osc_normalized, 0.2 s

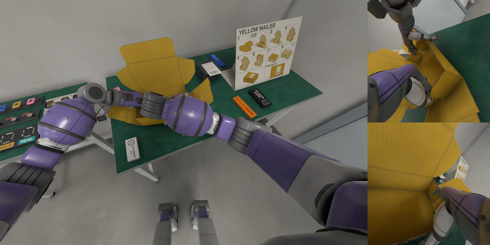R 492 4 845, 8 -6 -99, 78 -61 10, 96, tips 15 -37 105, 22 129 107, 4 132 108, -13 131 104. L 546 180 829, 42 -2 -91, -9 99 -6, 0, tips 13 -38 123, 21 -46 123, 3 -52 125, -13 -53 122. Base. Head -4 59. Camera 147 -4 1316, 52 -4 -86, -7 -100 0

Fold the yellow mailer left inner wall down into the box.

[0.003, 0.003, -0.001, 0.000, 0.000, 0.000, -1.00, 0.000, 0.000, 0.000, -0.002, 0.002, -0.006, 0.000, -0.010, 0.001, 0.000, 0.000, 0.000, 0.000, 0.000, 0.000, 0.000, 0.000, 0.000, 1.00, 0.008, -0.004, -0.001, -0.001, -0.012, 0.010, 0.005, 0.004, -0.009, 0.000, 0.000, 0.000, 0.000, 0.000, 0.000, 0.000, 0.000]
